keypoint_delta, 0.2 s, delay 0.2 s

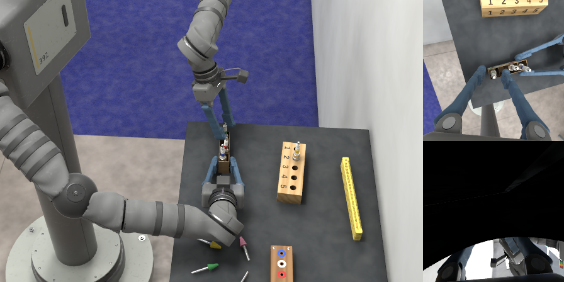R 38 1366 1127, 3 29 96, -100 0 3, 26. L 40 1327 1216, 27 94 -21, -42 -8 -90, 38. Camera 1393, 0 75 66, 100 0 0

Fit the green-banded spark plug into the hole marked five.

R500500500495500500504500499 L500500500516503534484497466
